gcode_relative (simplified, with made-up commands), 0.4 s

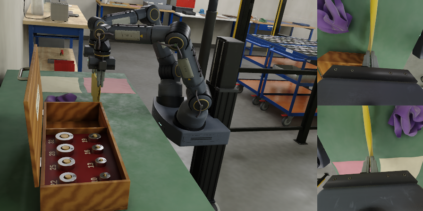R 504 -84 147, -1 0 -100, 100 0 -1, 2. L 504 118 147, 0 0 -100, -100 0 0, 2. Base. Camera 716 1479 616, -32 -87 -37, -95 29 12

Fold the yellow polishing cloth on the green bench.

T1 G91 G1 X38.0 Y0.0 Z0.1 A0.0 B0.0 C0.0 S0.0
T2 G91 G1 X38.4 Y-0.2 Z0.5 A0.0 B0.0 C0.0 S0.0
